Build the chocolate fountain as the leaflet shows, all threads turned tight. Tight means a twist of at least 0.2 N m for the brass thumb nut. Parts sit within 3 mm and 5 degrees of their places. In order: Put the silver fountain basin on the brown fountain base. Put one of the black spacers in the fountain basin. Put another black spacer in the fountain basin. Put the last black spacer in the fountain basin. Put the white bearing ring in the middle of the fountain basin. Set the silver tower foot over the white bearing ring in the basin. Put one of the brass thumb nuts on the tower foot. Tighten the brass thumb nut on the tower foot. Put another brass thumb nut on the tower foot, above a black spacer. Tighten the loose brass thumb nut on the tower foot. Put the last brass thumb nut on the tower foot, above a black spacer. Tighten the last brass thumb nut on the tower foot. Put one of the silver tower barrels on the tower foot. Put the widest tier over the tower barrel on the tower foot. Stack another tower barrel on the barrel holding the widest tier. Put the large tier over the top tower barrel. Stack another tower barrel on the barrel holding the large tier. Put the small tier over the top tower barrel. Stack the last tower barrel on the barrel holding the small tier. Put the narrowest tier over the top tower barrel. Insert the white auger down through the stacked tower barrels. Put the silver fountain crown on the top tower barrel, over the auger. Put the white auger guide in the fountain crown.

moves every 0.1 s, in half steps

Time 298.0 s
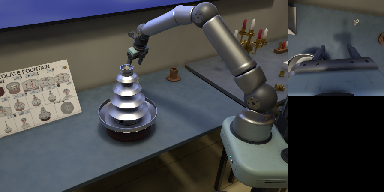C533 R486669583475593526573500568073e559577509

R508568585510498510500
R505568587510496510500
R506568585510496510500
R506568585510498510500
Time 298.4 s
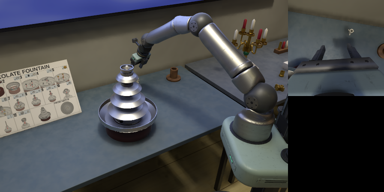C533 R488684602468589532571500570073e560591522

R505568587510498510500
R504568584510498510500
R506566583510498510500
R505562578510498510500
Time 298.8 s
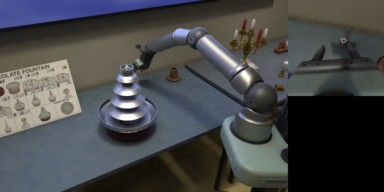C533 R489699621462584538570500571073e562611533

R504550562509498508500
R500534543505498505500
R500516522
R499506506502500502500
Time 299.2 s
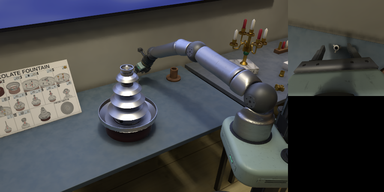C533 R490707631458581540569500572073e563627538

hold
hold
hold
R500500500
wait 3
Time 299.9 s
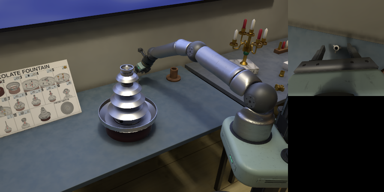C533 R490707631458581541569500572073e564626538

R500516500500500500472
R502534498
R500538498
R500528500
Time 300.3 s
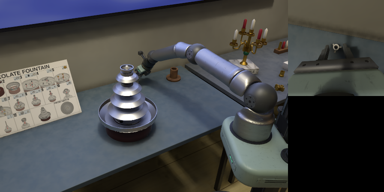C533 R490712631458581541569500572045e563630538

R500516500
hold
R500500500
hold
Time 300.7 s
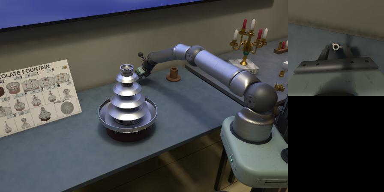C533 R490714631458581541569500572045e563632538

R500500500500500500463
hold
R500500500
hold
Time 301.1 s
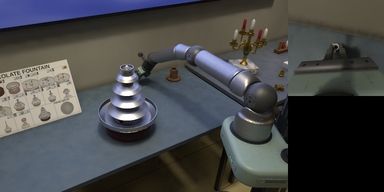C533 R490715631458581541569500572019e563632538

hold
hold
R499480496
R498458489500502500500
R497438473500504500500
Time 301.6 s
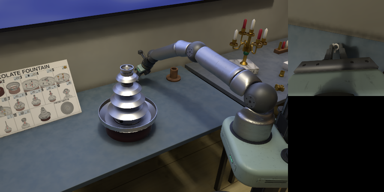C533 R490708629458581542570500571019e563627538

R495432452498504500500
R495428434498506500500
R497430424500508498500
R493432421500508498500
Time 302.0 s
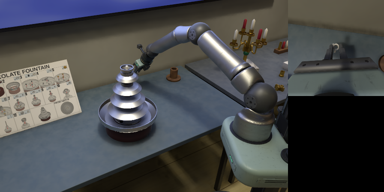C533 R489693614460581544574500568019e562602530

R493432421498508500500
R493434421498508500500
R494432419500508500500
R492432419500508500500
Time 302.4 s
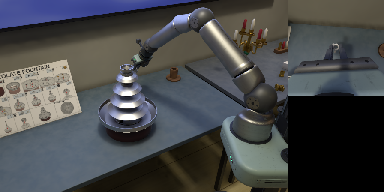C533 R488679598462580546577500564019e558582514

R491434421498508498500
R491434421498508498500
R492432419500510500500
R494432419500510500500
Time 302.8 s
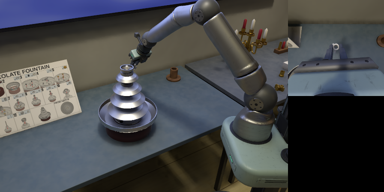C533 R486664580465581548581501558019e557568495

R491432421500508498500
R491432421500508498500
R492432419500508498500
R491434421500508500500e524468429
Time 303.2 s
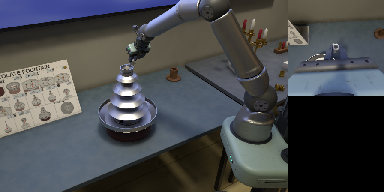C533 R485647560469581550585500553019e559559476

R491432421500508500500
R493432421500508498500
R492432419498508498500
R491432421498508500500
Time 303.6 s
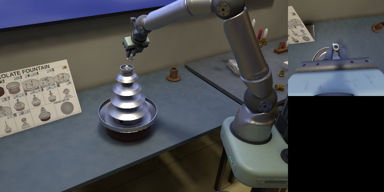C533 R484634545472581551588500548019e566553462

R491432421500508500500
R490438416500510498500
R491446413500510498500
R492468409500508500500
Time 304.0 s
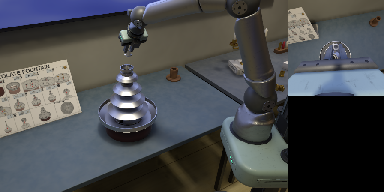C533 R482621526475581553591500542019e573549453

R493492413500508500500
R494518440500506498500
R496530469500504500500
R498524489
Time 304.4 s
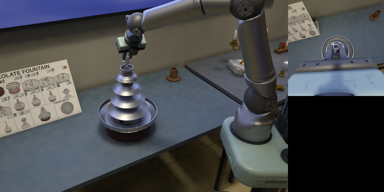C533 R481623512478581554593500537019e574549448

hold
hold
hold
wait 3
R500506502
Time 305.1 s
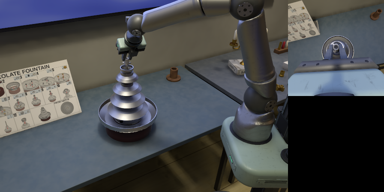C533 R481624512478581554593501537019e574549448

R500514502500498500500
R500520500
R502522500
R500522500
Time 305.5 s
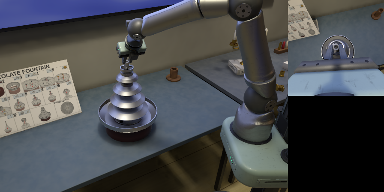C533 R481628512477581554592500538019e573549448

R500522500
R500520500
R500516500
R500508500
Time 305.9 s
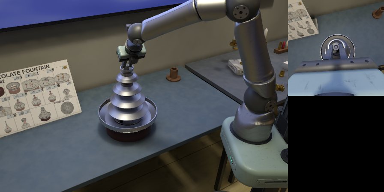C533 R481632512477581554592500538019e571550447

R500502500
hold
hold
R500502500500500500517
hold
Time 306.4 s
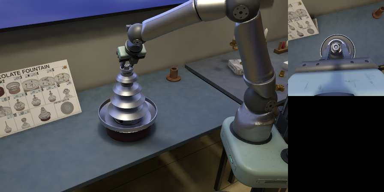C533 R481633512477581554592500538036e571550447

hold
hold
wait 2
R500478500500500500534
R498456498
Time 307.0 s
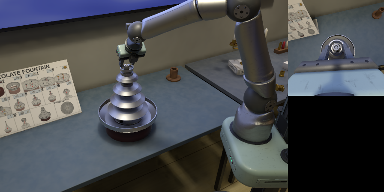C533 R481629512477581554592500538060e572550447

R495440485
R486434469
R478442447
R469460429
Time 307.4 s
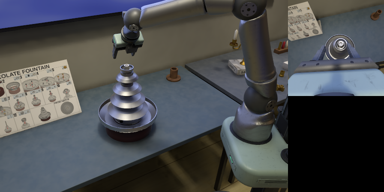C533 R477616503477581554592501538070e575549447

R465472420
R468478424
R475482442
R483488460
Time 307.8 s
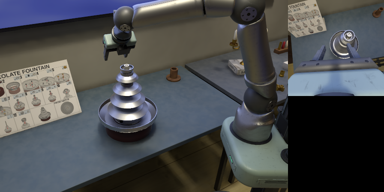C533 R471612490477581554593500538070e573550442

R492496480
hold
hold
hold
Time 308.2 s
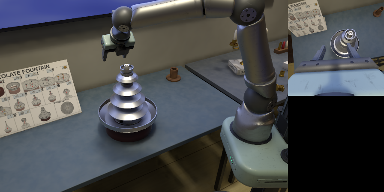C533 R470611487477581554592500538070e572551441

hold
hold
hold
hold
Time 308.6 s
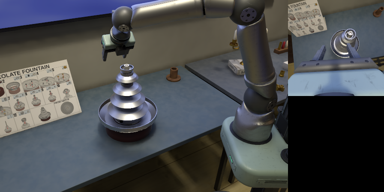C533 R470611487477581554592500538070e572551441

done
